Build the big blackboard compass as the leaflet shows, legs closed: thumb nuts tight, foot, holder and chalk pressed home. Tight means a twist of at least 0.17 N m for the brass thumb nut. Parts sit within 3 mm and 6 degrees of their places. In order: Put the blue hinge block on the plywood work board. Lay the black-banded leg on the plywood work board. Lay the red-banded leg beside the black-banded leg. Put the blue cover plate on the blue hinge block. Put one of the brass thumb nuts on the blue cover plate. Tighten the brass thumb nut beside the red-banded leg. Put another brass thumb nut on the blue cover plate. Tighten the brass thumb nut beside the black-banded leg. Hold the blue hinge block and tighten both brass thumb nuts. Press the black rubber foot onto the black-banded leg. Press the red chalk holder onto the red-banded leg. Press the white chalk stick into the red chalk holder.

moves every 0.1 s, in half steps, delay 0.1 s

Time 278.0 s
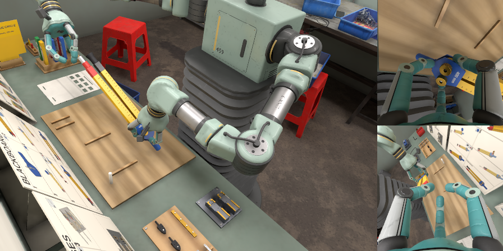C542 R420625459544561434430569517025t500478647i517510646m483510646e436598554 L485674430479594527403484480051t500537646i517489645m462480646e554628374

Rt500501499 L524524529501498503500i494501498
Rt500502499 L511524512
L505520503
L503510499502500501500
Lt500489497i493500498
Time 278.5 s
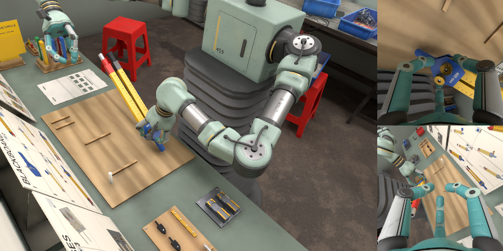C542 R420625459544561434430569518025t500479647i517510646m483510646e436598554 L489680435478594526404484479051t500537646i519490645m465478646e555634376

hold
hold
hold
R512504489505500503500t500499500i502501500m498501500
R519514474510500506500
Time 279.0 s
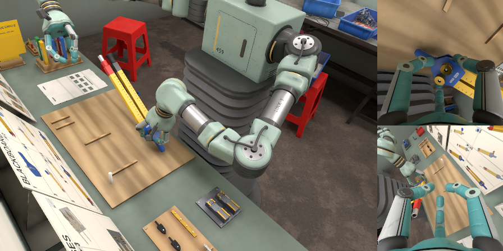C542 R420625458544561435430569518026t500479647i518511646m482510646e436598554 L489680436479594526404484479051t500537646i519490645m465478646e555634376

R535530449516500512500
R547544426523500517500 Li492499498m517515494
R559554410529500521500
R565560401533500523500
R567562398533502523500
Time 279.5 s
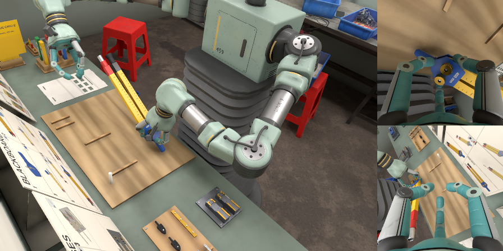C542 R429635444537576446423557528028t500478647i519511646m481511646e433597541 L489680435479594526404484479051t500537646i519489645m465478646e555634376

R567564398533502523500
R567564398533502523500e506478359
R566564400533502523500
R565564397533502523500
R567564398533500523500
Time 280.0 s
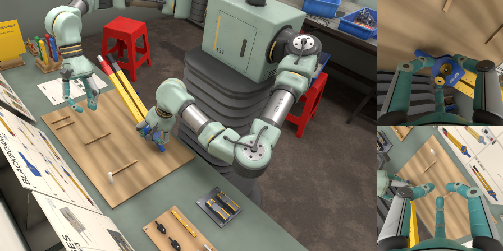C542 R440648425524590464416538539028t500478647i519511646m481511646e434594520 L489680435479594526404484479051t500537646i519489645m465478646e555634376

R567564398534500524500
R567564398534500524500
R567564398532502525500
R565564401530502524500
R555562417527502522500
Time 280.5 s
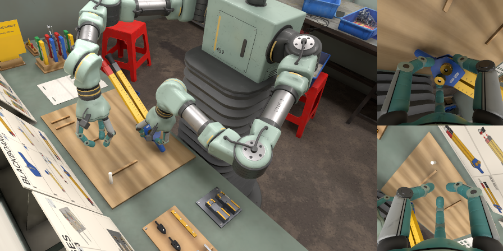C542 R454664402507599490412511547028t500478647i519511646m481511646e450593478 L489680435479594526404484479051t500537646i519489645m465478646e555634376

R543556435521500516500
R527544461512500510500
R516530482506500506500
R505516496
hold
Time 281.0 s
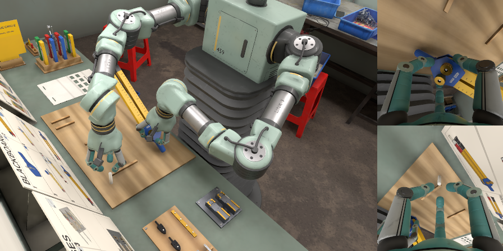C542 R459673393500600500412500547028t500478647i519511646m481511646e463598462 L489680435479594526404484479051t500537646i519489645m465478646e555634376

hold
hold
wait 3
R500496507
hold
R500496507
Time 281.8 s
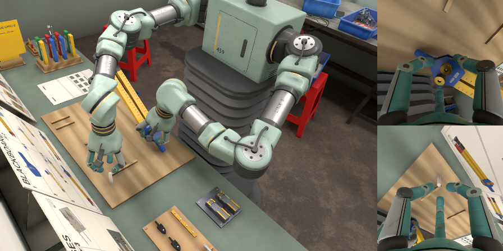C542 R459674393499600500412499547028t500478647i519511646m481511646e464599462 L489680435479594526404484479051t500537646i519489645m465478646e555634376

hold
hold
R502510504t500503500i499499500m502499500
R505522503t500505500i496498500m504498500
R505542503
R505550503t500501500i499499500m501499500
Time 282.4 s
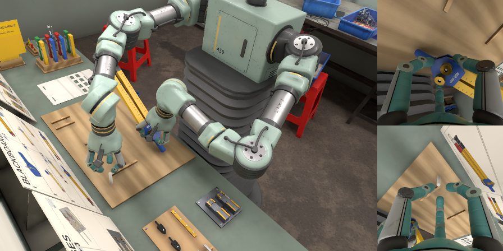C542 R459675393499600500412499547025t500480647i518511646m482510646e463600462 L489680435479594526404484479051t500537646i519489645m465478646e555634376

R503544502t500505498i495497498m505497498
R502530504t500501500i499499500m501499500
R502514504
Rt500498501
hold
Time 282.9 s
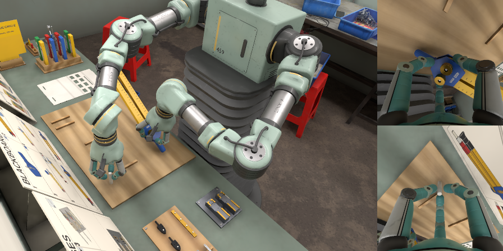C542 R459684393499600500412499547017t500484646i515509646m486508646e464605461 L489680435479594526404484479051t500537646i519489645m465478646e555634376

hold
Rt500505500i497498500m503498500
Rm504498500
Rt500506500i496498500m504498500
Rt500505500i496498500m504498500
Rt500505500i496498500m504498500
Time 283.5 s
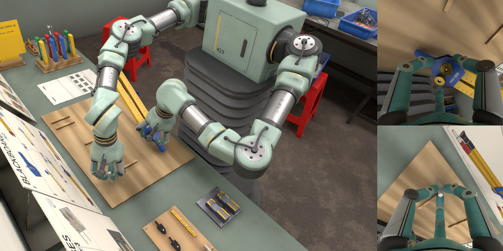C542 R459684393499600500412499547010t500488647i512507646m488507646e464605461 L489680435479594526404484479051t500537646i519489645m465478646e555634376

Rt500502500i498499500m502499500
Rt500506496i492495495m508495495
Rt500512492i485491489m516491489
R501496503t500517489i479488485m521488484
R501488503m520489486
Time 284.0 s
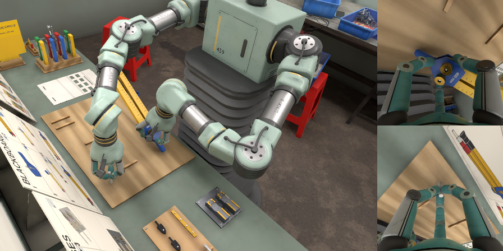C542 R459684393499600500412499547004t500491646i510505646m491505646e464605461 L489680435479594526404484479051t500537646i519489645m465478646e555634376

R502478504t500516491
R501452506t500515491
R501426510498500499500
R501402524494498494500
R501394543489496488500
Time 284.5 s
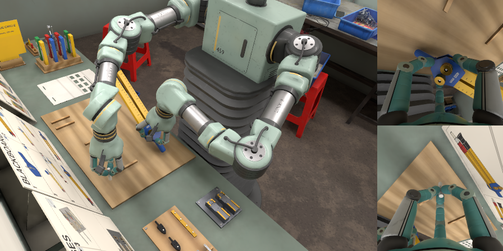C542 R459678393499600500412500547003t500492646i510505645m491505646e463601462 L489680435479594526404484479051t500537646i519489645m465478646e555634376

R497396569481494481500
R494400588476492475500
R492404602470490472500
R495406606469488471500
R495410606469488471500
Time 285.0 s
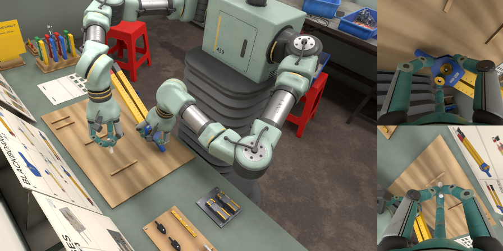C542 R459657406512598487411517542003t500492646i510505645m491505646e446589484 L489680435479594526404484479051t500537646i519489645m465478646e555634376

R495410606470488472500
R495410606472490470500
R496410604472490470500
R494410603470490469500
R494412603469488471500
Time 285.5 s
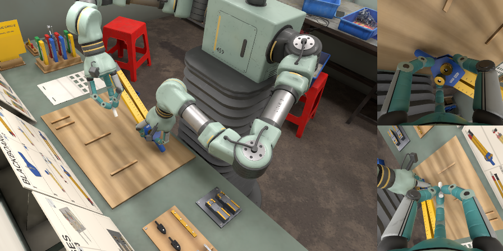C542 R458639427533589467414542529003t500492646i510505645m491505646e435589517 L489680435479594526404484479051t500537646i519489645m465478646e555634376

R494412603469488471500
R494414603470488472500
R483426601476490475500
R470438599480492480500
R451460599488494485500
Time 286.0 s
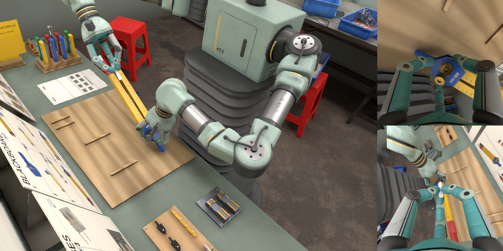C542 R456619450553570452424564509003t500492646i510505645m491505646e435593549 L489680436479594526404484479051t500537646i519489645m465478646e555634376

R435476599
R421490599
R416496599
R415498597
R418498595
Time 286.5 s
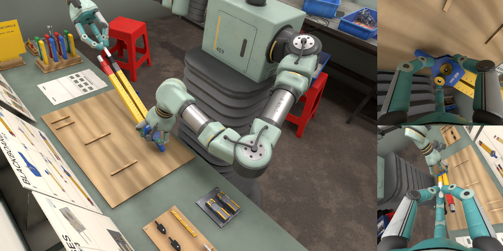C542 R441615471557565450427568505003t500492646i510505645m491505646e439594562 L489680435479594526404484479051t500537646i519489645m465478646e555634376

R430500581i480490487m519488486
R448508564
R479516534
R503524507
R518524490 Li492498498
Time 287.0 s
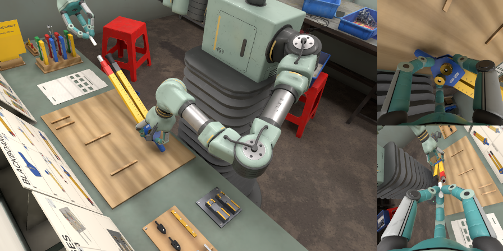C542 R429617485557565450427568505003t500492646i510506645m491505646e440594566 L489680436479594526404484479051t500537646i519489645m465478646e555634376

R520518487
hold
hold
hold
hold
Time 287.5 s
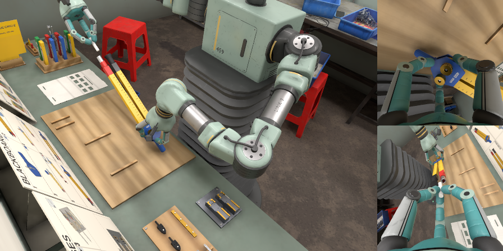C542 R431621483557565451427568505003t500492646i510506645m491505646e440596567 L489680435479594526404484479051t500537646i518489645m465478646e555634376

hold
hold
R504498498
R506498494
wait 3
R504496500
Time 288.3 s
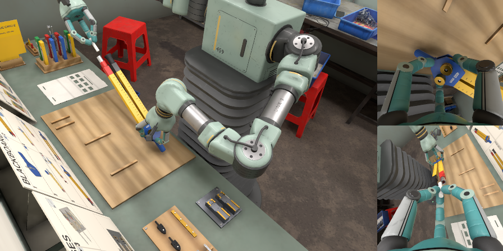C542 R431621483557565451427568505003t500492646i510506645m491505646e440596567 L489680435479594526404484479051t500537646i518488645m465478646e555634376

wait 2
R503498499
R501502498
R499506497
R499510494
R500510496
R499506497
R501502498
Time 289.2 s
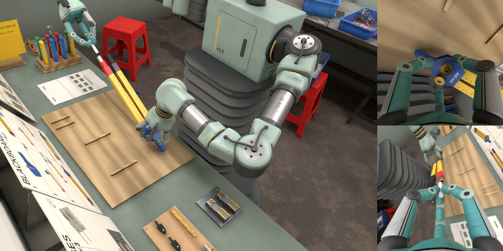C542 R431623482557565451427568505003t500492646i510506645m491505646e440597566 L489680435479594526404484479051t500537646i518488645m465478646e555634376

hold
R504498500
Li493500498m518514494
hold
hold
hold
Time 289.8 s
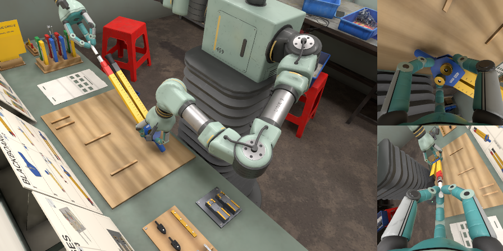C542 R430623482557565451427568505003t500492646i510506645m491505646e440597566 L489680435479594526404484479051t500537646i518489645m465478646e555634376

hold
R506500499501500503500
R508502498
R511504498
R512504496
R511504493
R511506493
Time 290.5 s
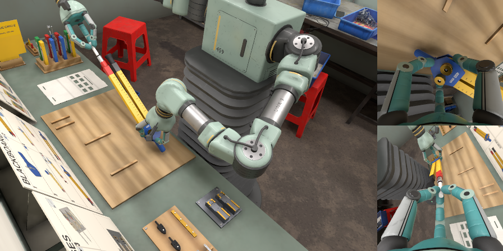C542 R431624482557566451426567506003t500492646i510506645m491505646e440597566 L489680435479594526404484479051t500537646i518489645m465478646e555634376

R511506493
R511504493
Re499496494
hold
R504498500
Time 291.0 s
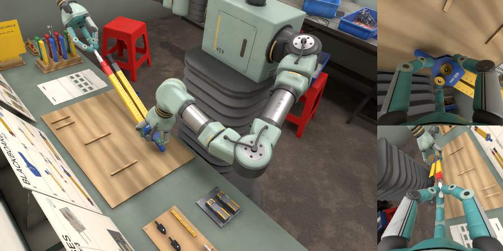C542 R433626480557566451426567506003t500492646i510506645m491505646e440597566 L489680435479594526404484479051t500537646i518489645m465478646e555634376

hold
hold
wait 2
R506498499
R508500495
R510502495
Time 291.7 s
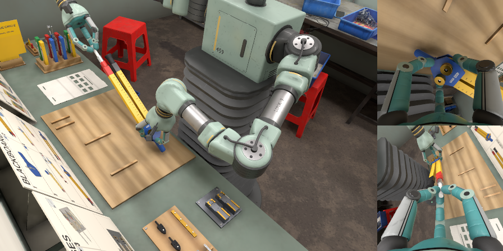C542 R433626480557566451426567505003t500492646i510506645m491505646e440597566 L489680435479594526404484479051t500537646i518489645m465478646e555634376

R511504493
R511506493
R511506493
R511506493
R513504494
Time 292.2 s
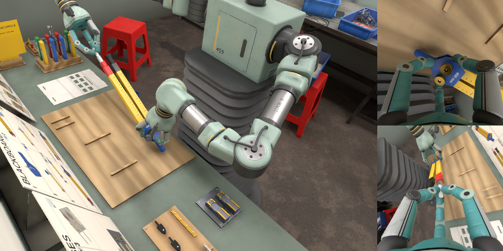C542 R434628479557566451426567506003t500492646i510506645m491505646e440598566 L489680435479594526404484479051t500537646i518488645m465478646e555634376

R513506494
R513506494
R514508492t500514492m520488486
R516510489
R503496499 L503496499
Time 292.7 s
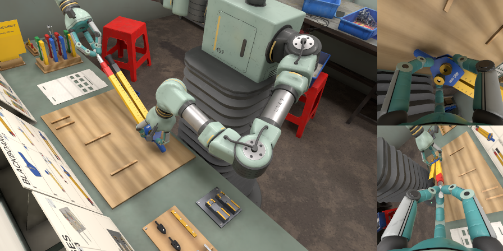C542 R435629478556566450426567506003t500492646i509506645m491505645e440598566 L489680435479594526404484479051t500537646i519488645m465477646e555634376

hold
hold
hold
hold
hold
R506498499
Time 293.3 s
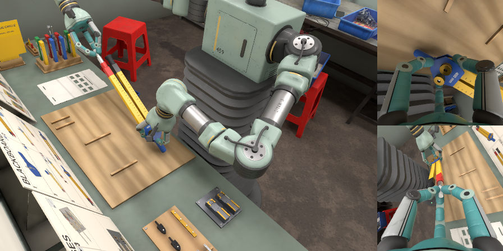C542 R435629478557566451426567505003t500492646i509506645m491505645e440598566 L489680435479594526404484479051t500536646i519488644m465477646e555634375

R509500496
R513504494
R514506492
R515510491
R519512488
R504496500500500500500 L503496499
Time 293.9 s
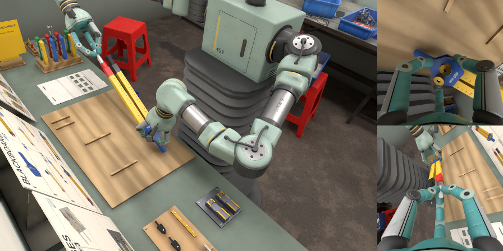C542 R435629478556566450426567506003t500492646i509506645m491505645e440599566 L489680435479594526404484479051t500536646i519487645m466477646e556634375

hold
Rt500515491i481489487m519489487
hold
hold
hold
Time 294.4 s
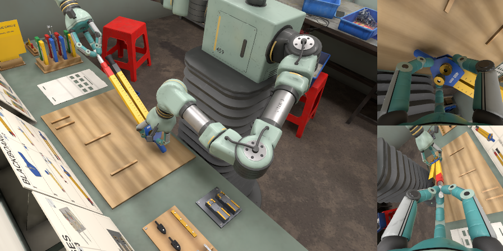C542 R435629478556566450426567506003t500492646i510505645m491505646e440599566 L489680435479594526404484479051t500536646i519488644m465477646e556634375

hold
R503496499500498500500
R502494501
hold
R501492503
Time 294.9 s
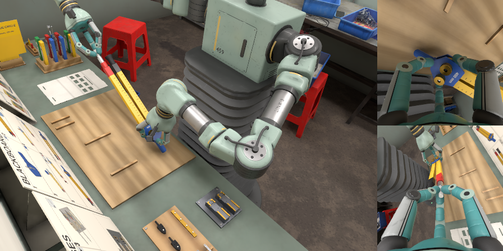C542 R435629478557566451426567505003t500492646i510505645m491505646e440598566 L489680435479594526404484479051t500536646i519488644m465477646e556634375

R500492504
R498492503
R498492503
R504496500 L503496499
hold
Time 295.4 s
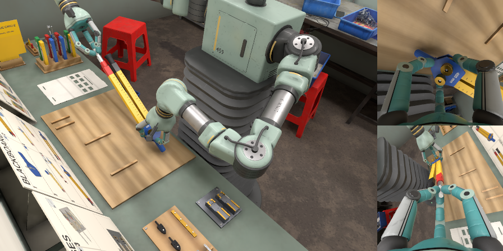C542 R435628478557566451426567505003t500492646i510505645m491505646e440598566 L489680435478594526404484479051t500537646i518488644m465478646e555634375

R504498500
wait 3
Ri481490488
Rt500507497i491495495m509495495
Rt500499500i500499500m500500501
Rt500498500i501501500m499501500
Rt500498499i502501499m498501499
Rt500497499i503502499m497502499
Rt500492500i506504500m494504500
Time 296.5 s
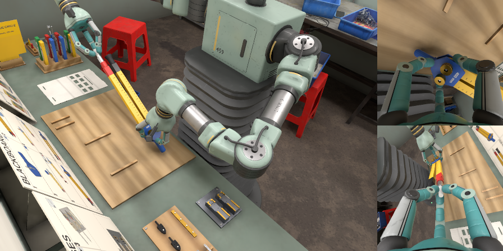C542 R435628478557566451426567505008t500489646i512507646m489506646e440598566 L489680435479594526404484479051t500537646i518488644m465478646e555634375

hold
Rt500494501i503502501
hold
hold
R501494503
R496488507
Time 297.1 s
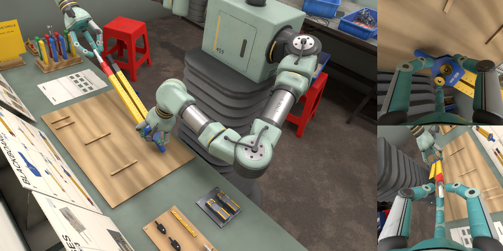C542 R435628478557566451426567505023t500480646i517510646m483510646e440598566 L489680435479594526404484479051t500537646i518488644m465478646e555634375

R486478515500502500500
R477466526499504502500
R471464534497510508500 L504494500
R474468538493518515500
R481480538488526523500 L504490500
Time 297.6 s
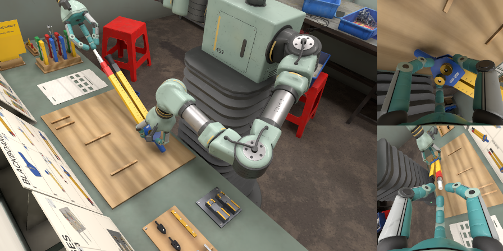C542 R430624483554566448425566507023t500480646i517510646m483510646e441597568 L489680435479594526404484479051t500537646i518488644m465478646e555634375

R487488539485534528500 L503486499
R493494538481538533500 L501482503497500498500
R493496538481542533500 L498484503491500492500
R494496536480542535500 L495492508482500484500
R494496536480542535500 L491502511474498474500
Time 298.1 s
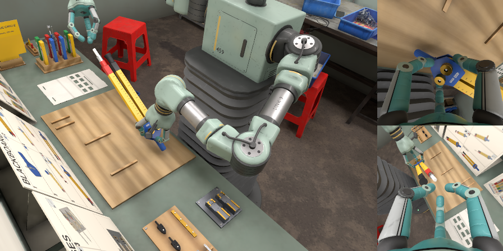C542 R426622490524568431416551521023t500480646i517510646m483510646e451598585 L489678435481596523403486479051t500537646i518488644m465478646e553632376

R494496536483540534500 L489510514468498468500
R495498535481540533500 L486514515465498466500
R496498528485534528500 L486514515463498465500
R499498521486526522500 L486514515463498465500
R501496513491516514500 L488516516465498466500
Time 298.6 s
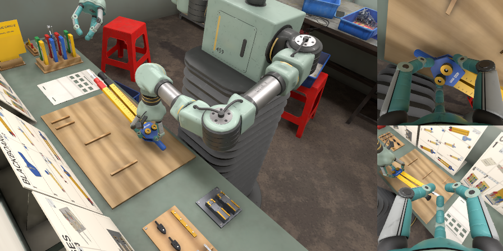C542 R423622497486559421415534540023t500480646i517510646m483510646e468599603 L486682438508600496402507479051t500537646i518488644m465478646e531619389

L489518514469498471500
L494520510476500478500
L496518507485500486500
L499518502493500493500
L502516501
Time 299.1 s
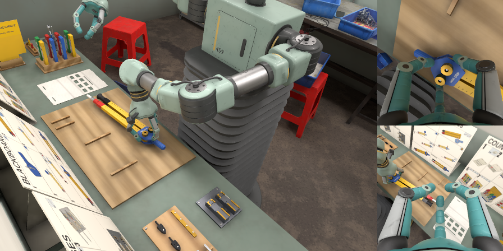C542 R423622498481557420416532543023t500480646i517510646m483510646e470599604 L485686439524595479405519476051t500537646i518488644m465478646e520615402

L503512499
L502506501
L502502501
L502498501
hold
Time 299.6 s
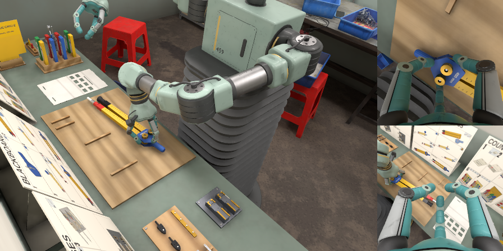C542 R423622498481557420415532543023t500480646i517510646m483510646e470599604 L485689439525595479405519476051t500537646i518488644m465478646e519616404

hold
L503498499500500500500t500492498i495501499m513510496
Lt500498500i499500500m504503500
Lt500501500i501500500m499500500
Lt500502500i502499500m498499500
Lt500503500i503498500m497499500
Lt500504500i505497501m497498500
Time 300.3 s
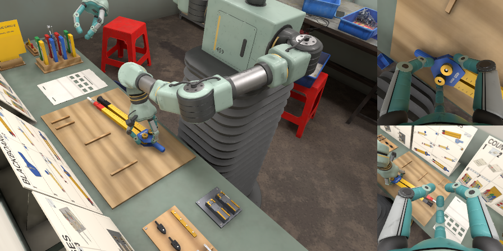C542 R423622498481557420415532543023t500480646i517510646m483510646e470599604 L485689439525594478405520476055t500539646i519488644m463477646e519616404

Lt500512500i521488502m490495500
Lt500509500i521488502m492496500
Lm496499500
Li508496500m502502500
L503496499m502502500
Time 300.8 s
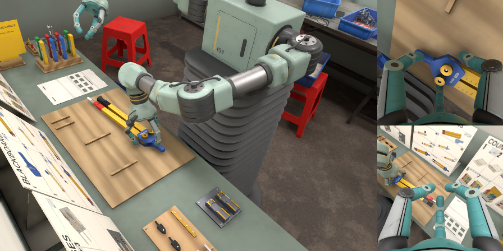C542 R423622498481557420415532543023t500480646i517510646m483510646e470599604 L485689439525595479405519476084t500550646i540476647m454473647e519617404

L503490499
L503482499
L503464499
L506446499499500502500
L506428494501500506500
